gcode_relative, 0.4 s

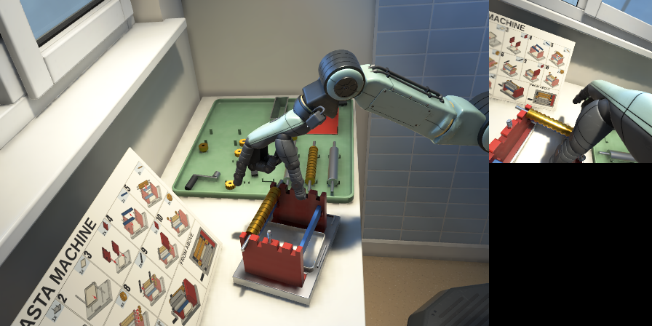R 364 537 158, -14 23 -96, 87 50 0, 82, tips 20 -13 148, 20 125 148, 8 52 90, -13 48 80. Base. Camera -211 913 720, 70 -40 -59, -56 -82 -11

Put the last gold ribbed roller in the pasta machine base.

G91 G1 X7.9 Y-13.4 Z16.0 A-1.1 B-0.3 C1.0 S61.5
M100 (thumb) -0.4 15.2 1.3
M100 (index) -1.2 -16.4 1.8
